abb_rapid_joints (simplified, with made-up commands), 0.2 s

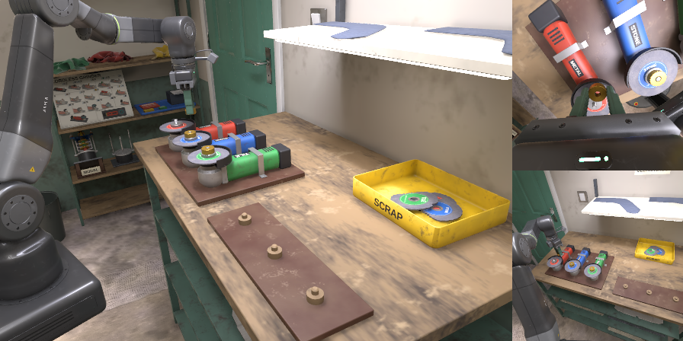R joints -18 37 61 0 82 -120, 623 113 151, 0 -1 -100, -66 -75 0, 31. Torso joints 360. Base. Camera -54 -884 474, 62 67 -42, 71 -70 -7
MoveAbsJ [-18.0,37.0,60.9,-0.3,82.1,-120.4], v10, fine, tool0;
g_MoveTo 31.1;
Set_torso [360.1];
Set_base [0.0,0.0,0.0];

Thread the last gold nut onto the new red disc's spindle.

MoveAbsJ [-20.5,35.6,63.0,0.2,81.2,-143.3], v150, fine, tool0;
g_MoveTo 0.3;
Set_base [0.0,-0.1,0.0];
